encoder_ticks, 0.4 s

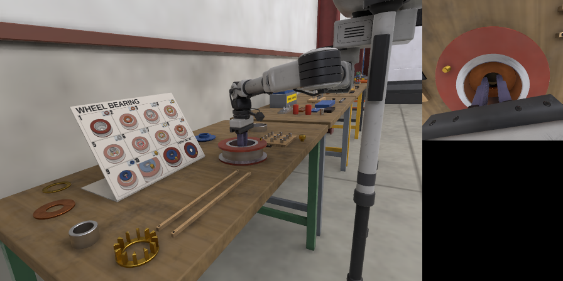R joints -98 96 96 135 91 81 143, 533 177 39, 1 1 -100, 0 100 1, 19. Torso joints 623. Base. Camera 93 1005 324, 56 -79 -25, -82 -56 -7
932,3141,3145,3586,3084,2969,3677,19,623,0,0,2048

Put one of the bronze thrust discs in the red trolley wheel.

934,3135,3162,3586,3099,2962,3675,21,623,0,0,2048
